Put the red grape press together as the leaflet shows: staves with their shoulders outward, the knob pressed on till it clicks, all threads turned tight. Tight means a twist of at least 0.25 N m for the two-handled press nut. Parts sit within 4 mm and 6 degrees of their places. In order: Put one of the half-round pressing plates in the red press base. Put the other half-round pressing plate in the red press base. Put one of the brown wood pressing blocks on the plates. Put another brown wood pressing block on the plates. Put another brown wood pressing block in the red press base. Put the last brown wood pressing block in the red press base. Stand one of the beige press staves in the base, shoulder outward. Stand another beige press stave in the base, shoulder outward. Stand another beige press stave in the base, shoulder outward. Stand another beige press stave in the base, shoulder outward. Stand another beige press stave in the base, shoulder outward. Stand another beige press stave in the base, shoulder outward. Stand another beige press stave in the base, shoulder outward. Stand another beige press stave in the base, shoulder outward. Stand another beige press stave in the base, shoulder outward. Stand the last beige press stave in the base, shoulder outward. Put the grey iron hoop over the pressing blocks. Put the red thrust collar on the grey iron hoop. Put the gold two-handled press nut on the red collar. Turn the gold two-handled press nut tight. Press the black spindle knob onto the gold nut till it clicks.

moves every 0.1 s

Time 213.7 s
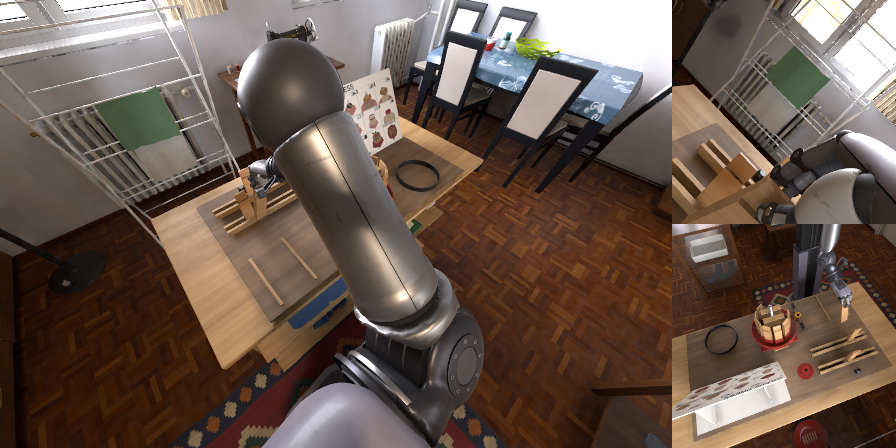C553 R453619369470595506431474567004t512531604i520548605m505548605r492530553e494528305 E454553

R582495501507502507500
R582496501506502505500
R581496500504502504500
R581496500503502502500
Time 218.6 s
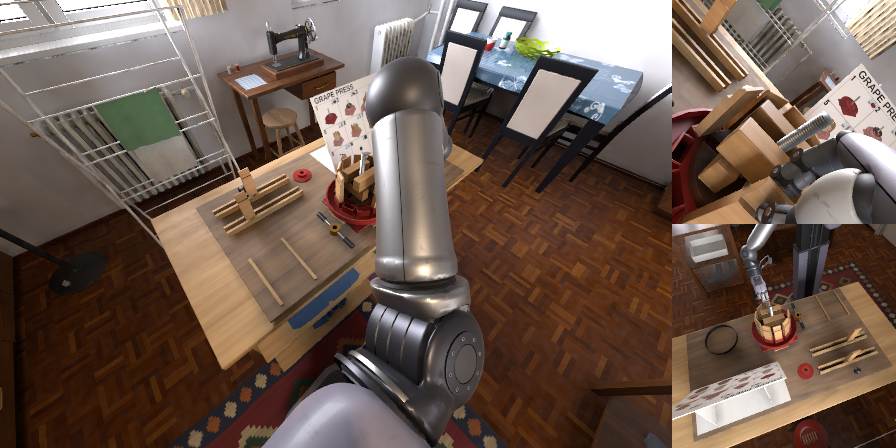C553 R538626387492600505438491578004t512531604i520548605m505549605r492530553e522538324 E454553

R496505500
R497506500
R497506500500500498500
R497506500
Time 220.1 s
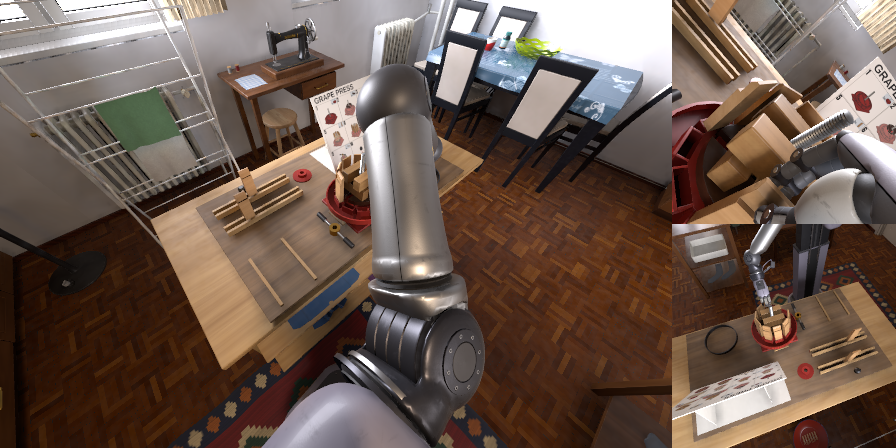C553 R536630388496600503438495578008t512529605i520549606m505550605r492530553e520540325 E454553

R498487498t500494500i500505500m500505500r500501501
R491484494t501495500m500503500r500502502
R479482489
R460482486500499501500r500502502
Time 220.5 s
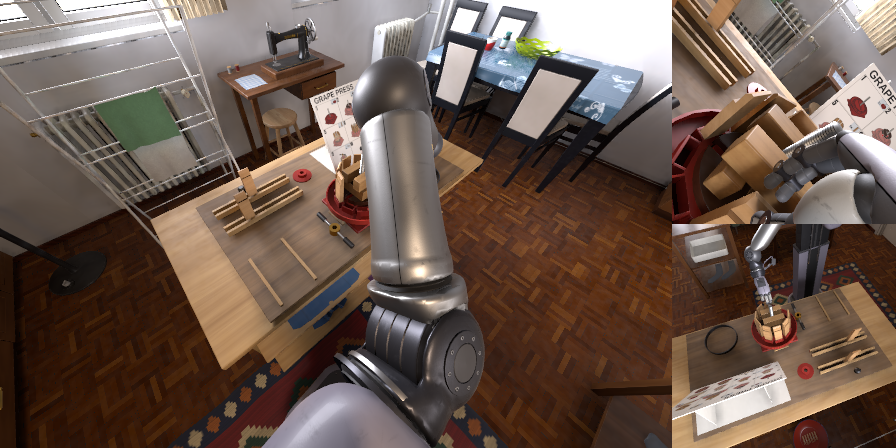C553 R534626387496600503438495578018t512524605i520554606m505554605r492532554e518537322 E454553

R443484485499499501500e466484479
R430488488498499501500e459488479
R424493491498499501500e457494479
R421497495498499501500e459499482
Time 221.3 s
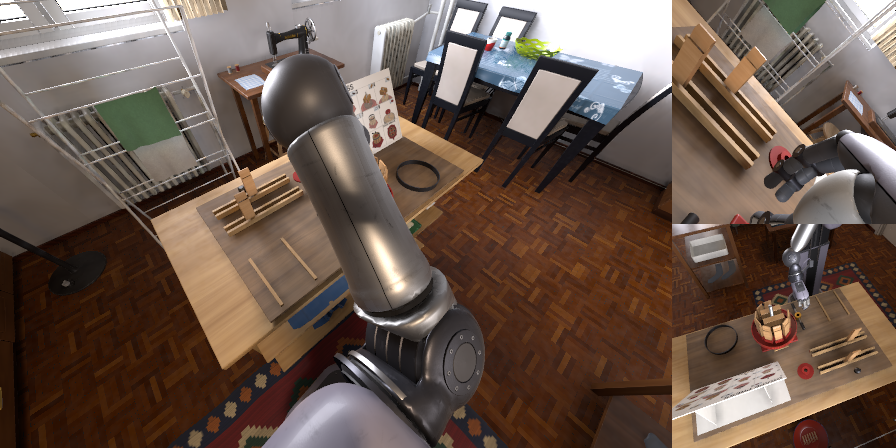C553 R489622383494600499436497577018t513524605i520554606m505554605r492533556e494534311 E454553

R420506502498499502500e467519490
R419506502
R420507501
R420508501499500501500
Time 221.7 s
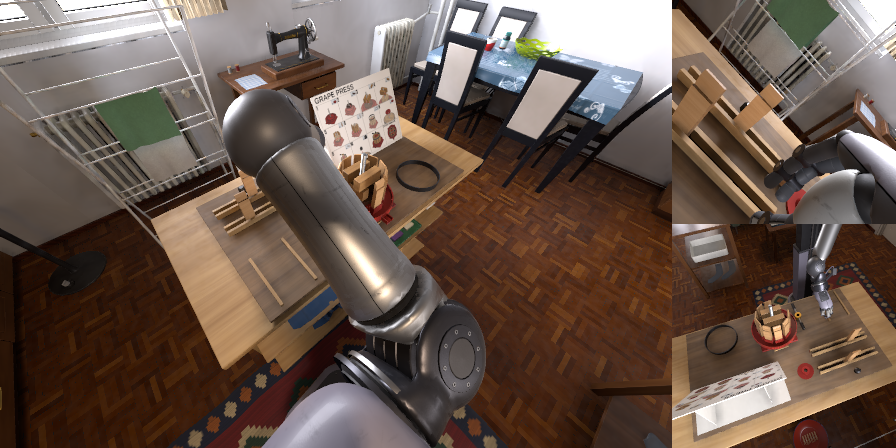C553 R467624384493600497435498576018t513524605i520554606m505554605r492533556e483541308 E454553

R421510500500500501500
R422513499
R426517498501501502500e475542495
R440523498502501502500
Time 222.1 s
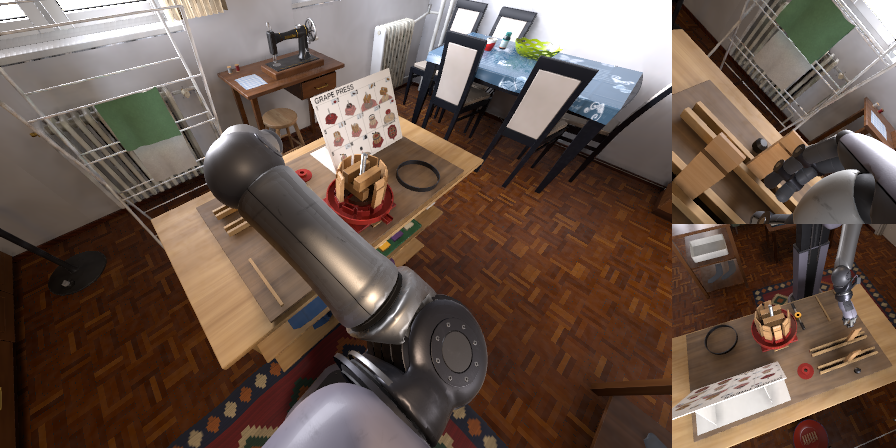C553 R439629384493600496435498576018t513524605i520554606m505554605r492533556e475552306 E454553

R456528498
R475527498
R489521499
R497513499
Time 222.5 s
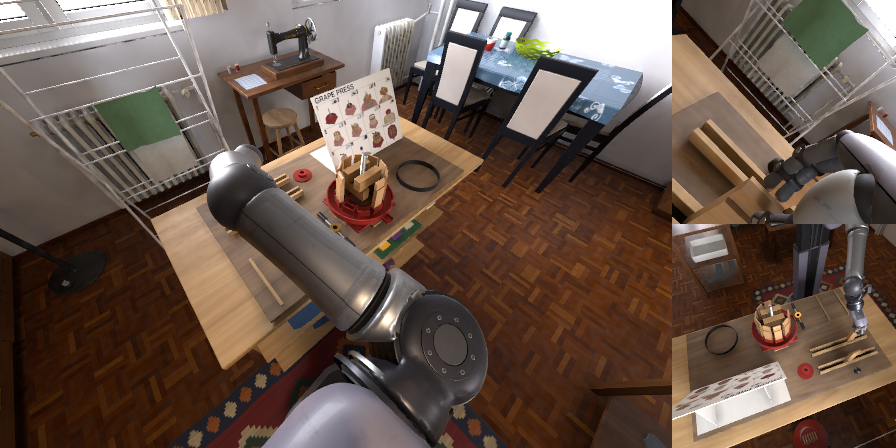C553 R427637384492600497436497577018t513524605i520554606m505554605r492533556e472562307 E454553

hold
hold
hold
hold
hold
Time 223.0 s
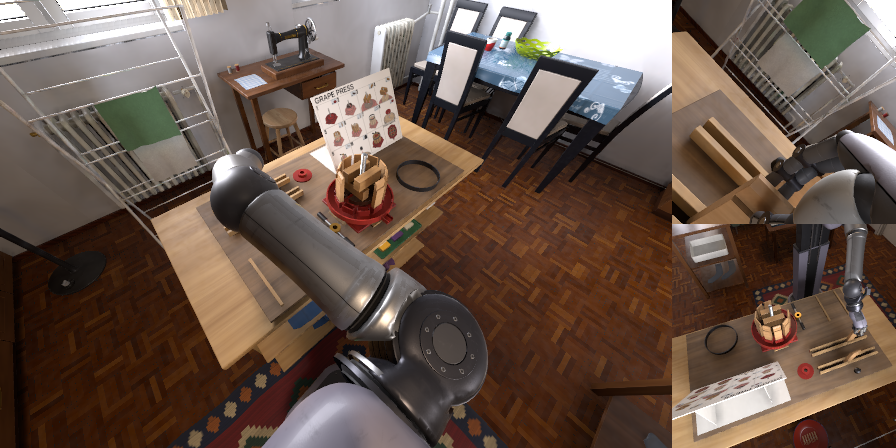C553 R427639384491600497436496577018t513524605i520554606m505554605r492533556e472563307 E454553

hold
hold
R501498498
hold
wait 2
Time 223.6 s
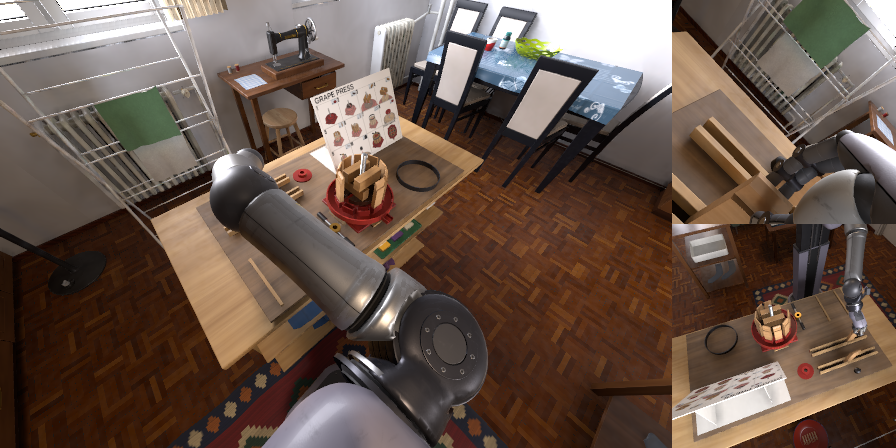C553 R427639384491600497436496577018t513524605i520554606m505554605r492533556e472563307 E454553

R499499499500499500500t500505500i500494500m500496500
Rt500506500m500495500
Rt500506500i500493500m500495500
R501499499500499500500t500506500i500493500m500495500
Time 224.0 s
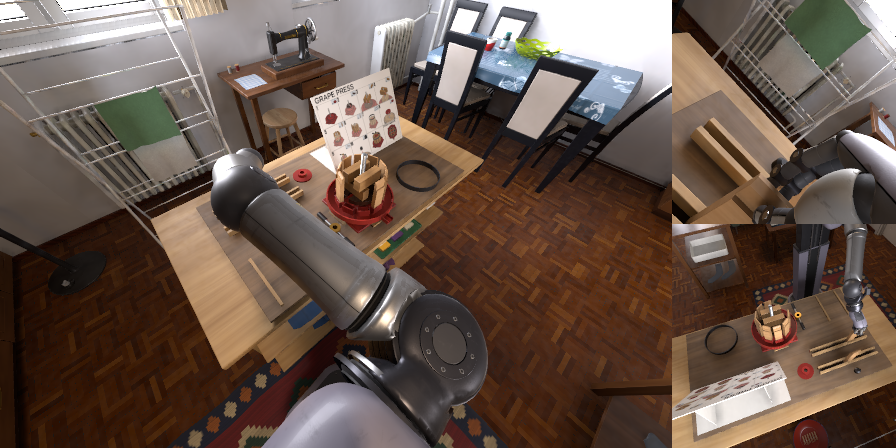C553 R427639384491600497435496576008t513529605i521549606m505549605r492533556e472563307 E454553

Ri500493500m500495500
Rt500501500i499498499m500495500
Rt500507498i498495498m500498499
Rt501513495i498494497m500497497r500500498
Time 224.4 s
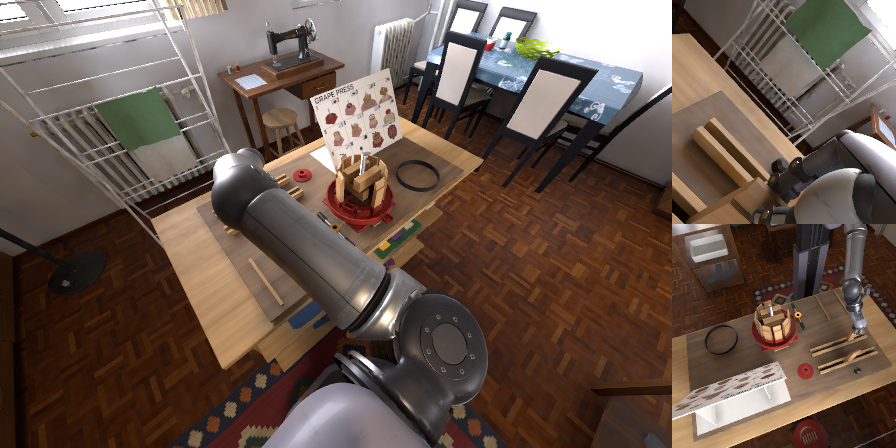C553 R427639384491600497435496576005t512528605i520545606m505546605r492533555e472563308 E454553

Rt502519493i499494497m500496497
Ri499494497r500500497
Rt502516494i498494497
R500499498i498494497r500498499
Rt501513496i499496499r500498499
hold
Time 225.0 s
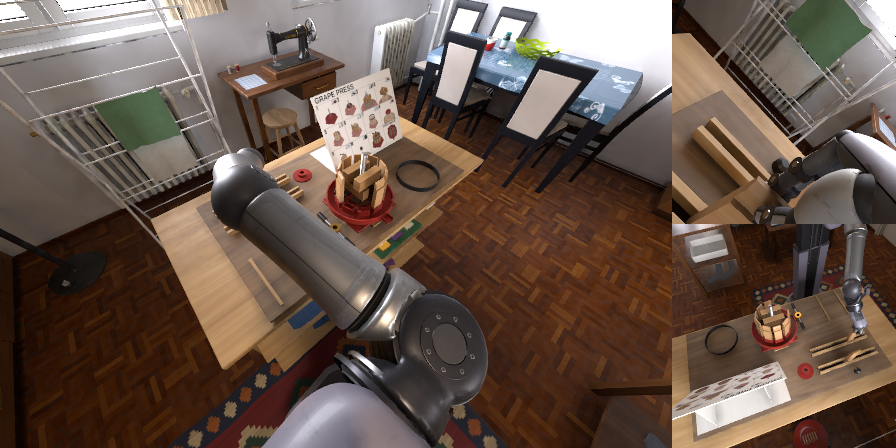C553 R427639384491600497435496576004t512529605i520545606m505546605r492532552e472563308 E454553

Rr500498500
hold
R500499499t501512496r500499501
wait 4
R500491499
R500483499
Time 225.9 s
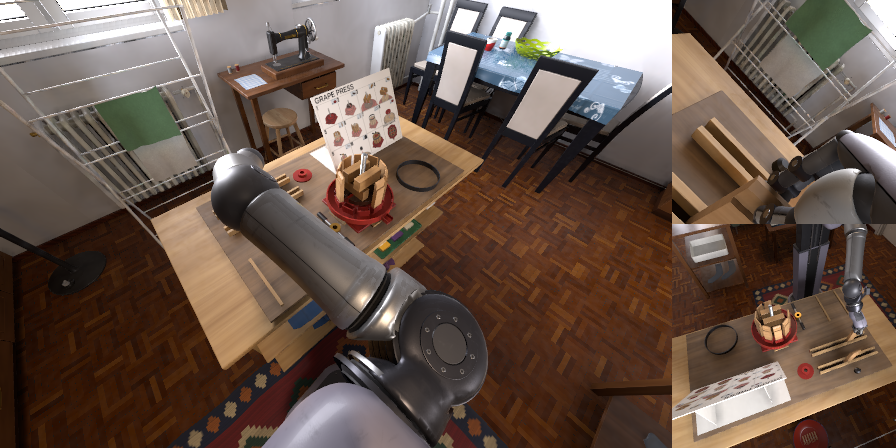C553 R427639384491600497435497576005t512529605i521546607m505547605r492530553e472563307 E454553

R500471499
R504465499
R519463498499502501500
R539466497497504503500e510464494
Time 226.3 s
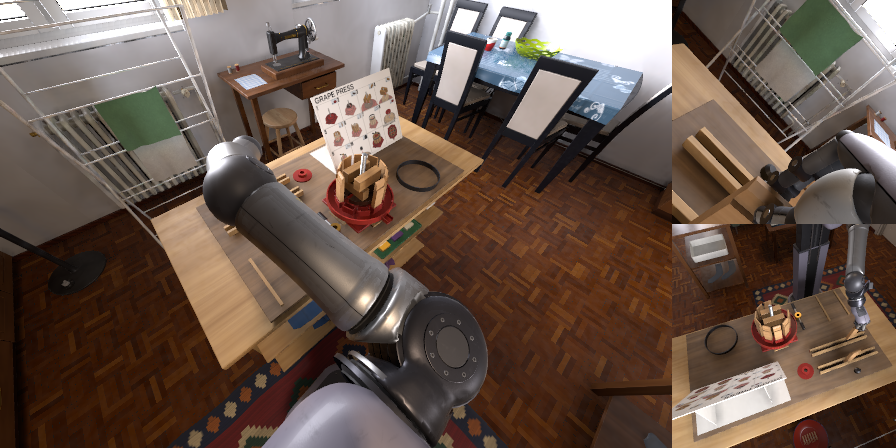C553 R429629384491600497435496576005t512529605i521545607m505547605r492530553e473556306 E454553

R559472497496506505500
R574478496496507506500
R582484494497509506500e531457503
R585488492499510506500e533461503
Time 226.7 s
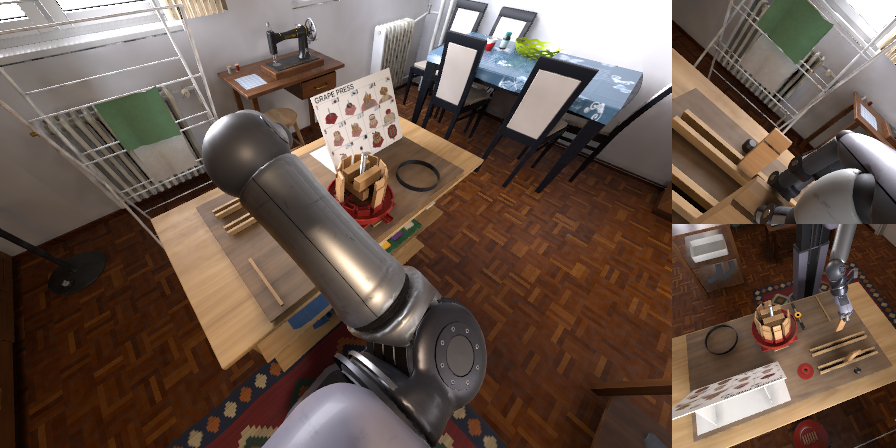C553 R449621384485599494441496581004t512529605i521545607m505547605r492530553e480542305 E454553

R586490490500512506500e532465502
R586491489502513505500e532469501
R585492487503515504500e529474500
R585493486505516503500e527478499
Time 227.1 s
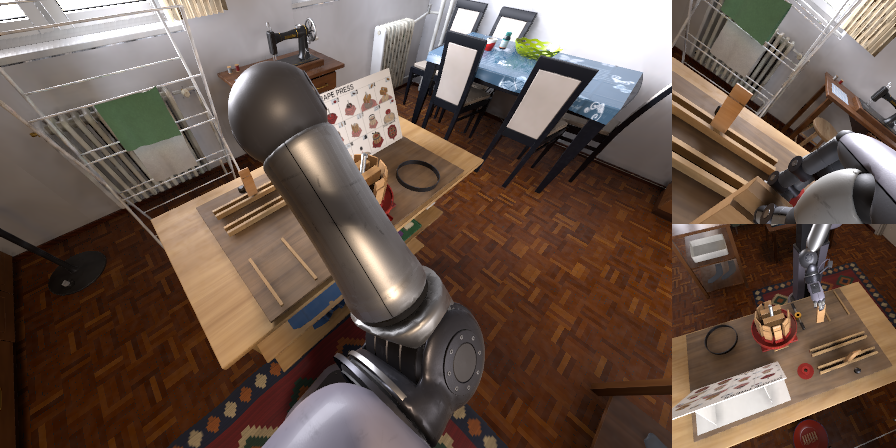C553 R477619381478597498453491588004t512529605i521545607m505547605r492530553e490532306 E454553

R585494485505518501500e523483499
R585495485506519500500
R584496486506519500500
R582499487507519500500
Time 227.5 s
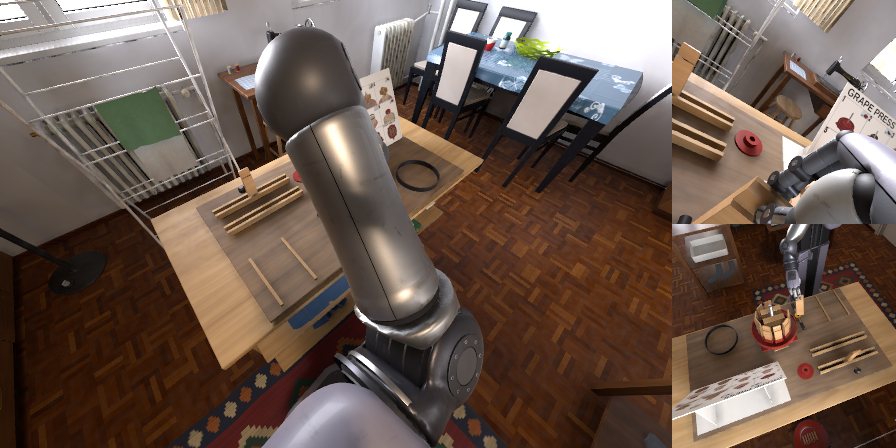C553 R504617377477597509472484595004t512529605i521545607m505547605r492530553e497527306 E454553

R574502491506518499500
R563506494505515499500
R546507499503511498500
R531508502502508499500
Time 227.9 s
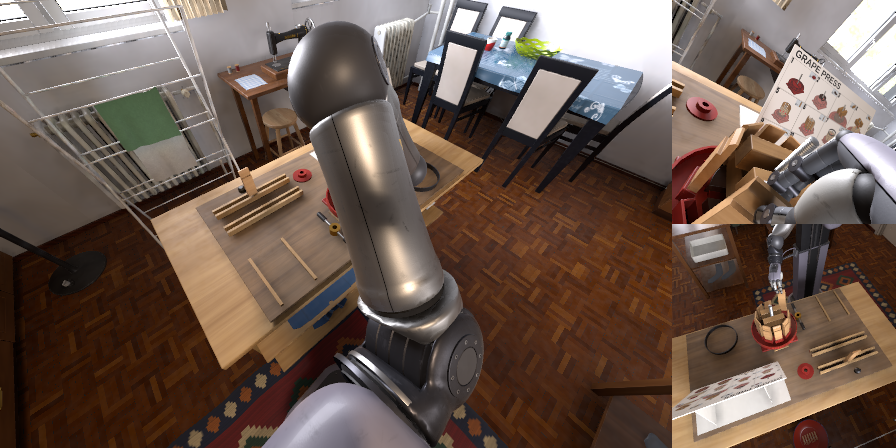C553 R525619375480596519489479597004t512529605i521545607m505547605r492530553e503528310 E454553

hold
R507502501
hold
hold
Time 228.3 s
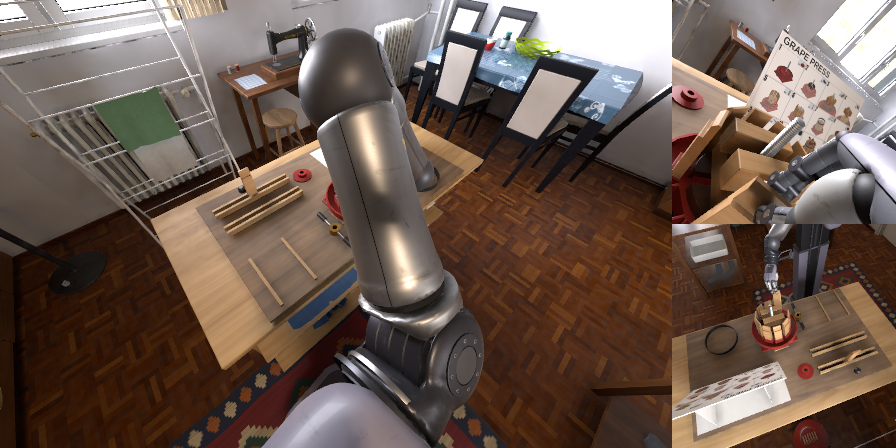C553 R529620376481596520492478597004t512529605i521545607m505547605r492530553e505529312 E454553

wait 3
R499499499
R498500500
hold
hold
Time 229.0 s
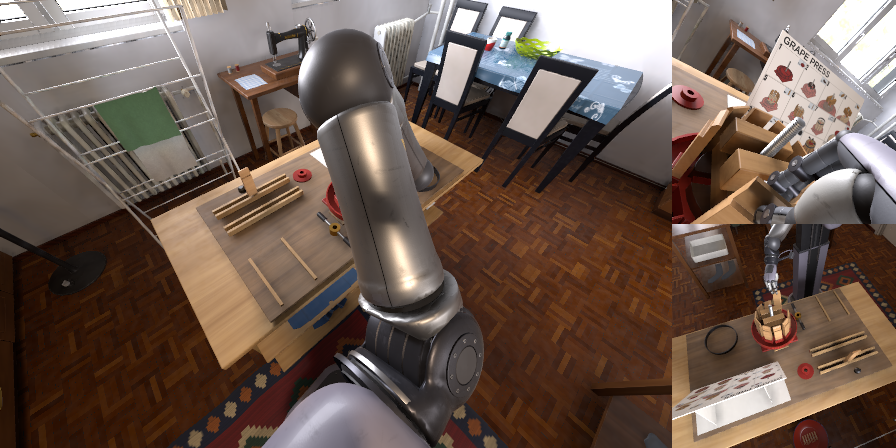C553 R529620377481596520493478597004t512529605i521545607m505547605r492530553e504529313 E454553

R499499499
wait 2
R500500500501501500500
R500501501501503502500
R499503503502505503500
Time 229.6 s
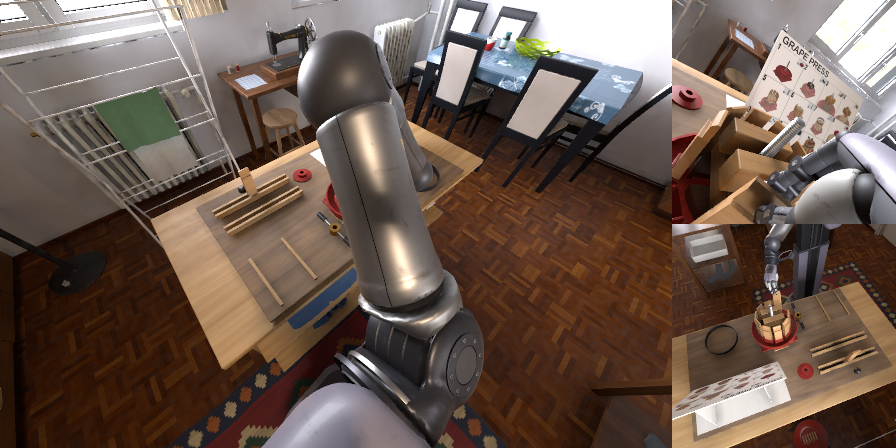C553 R529620377481596521494478597004t512529605i521545607m505547605r492530553e504530313 E454553

R499504504502506504500
R499504504502505503500
R499504502501504502500
R500504500
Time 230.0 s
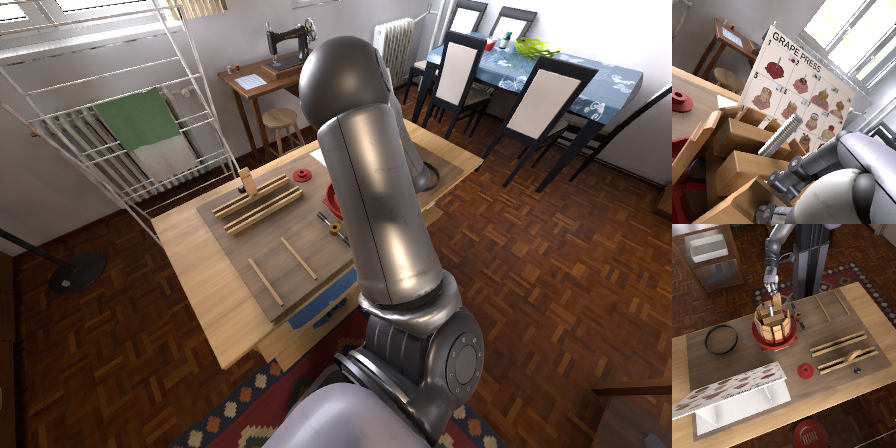C553 R529622378479595524500476597004t512529605i521545607m505547605r492530553e504531314 E454553

R501503498
R502502497
R503500496
R503500496
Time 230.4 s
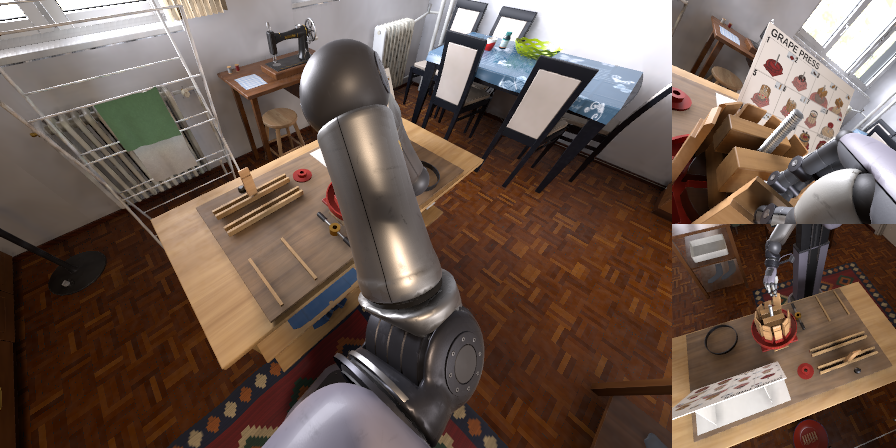C553 R530623378479595524501476597004t512529605i521545607m505547605r492530553e504532315 E454553

R501500499498500499500
R498500502496500498500
R496500505495500497500
R495500506494500497500
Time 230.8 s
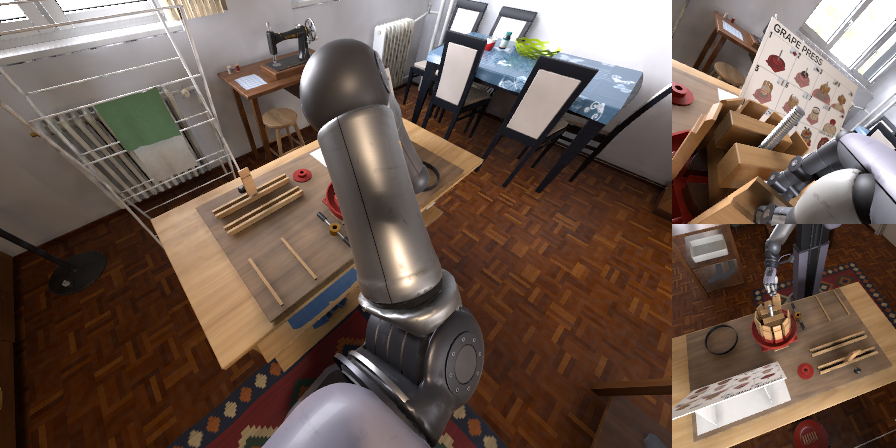C553 R530623378480596521501479598004t512529605i521545607m505547605r492530553e504531315 E454553

R495500507494500496500
R496500506494500497500
R496501506495500497500
R496502506495501497500
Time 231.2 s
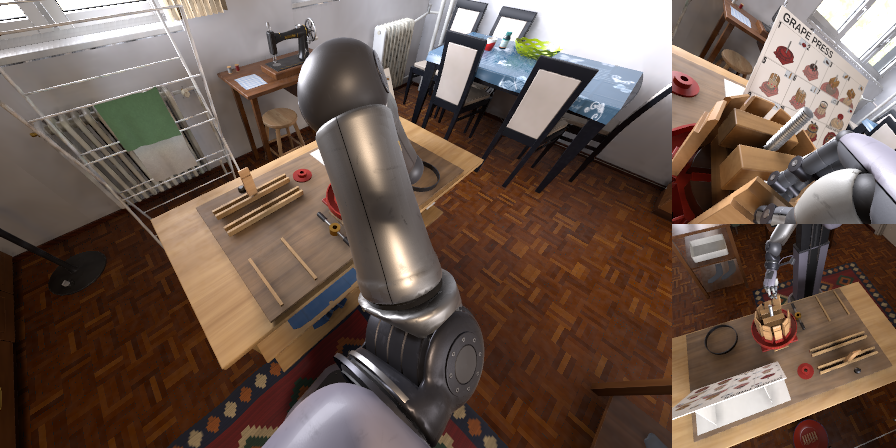C553 R529624380483597515500485599004t512529605i521545607m505547605r492530553e504531314 E454553

R496503506495501497500
R496503505496500497500
R496503504496500498500
R497504503497500498500
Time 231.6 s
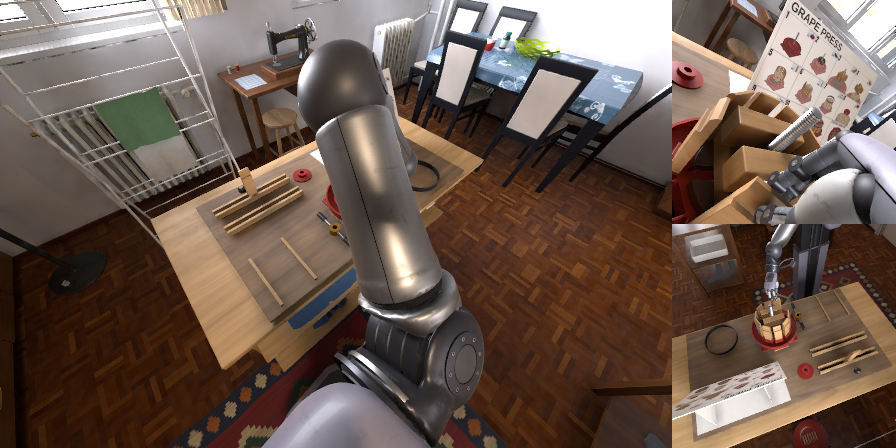C553 R527625382486599509500491600004t512529605i521545607m505547605r492530553e504532315 E454553

R498505503
R498506502498500499500
R498506502498500499500
R498504501
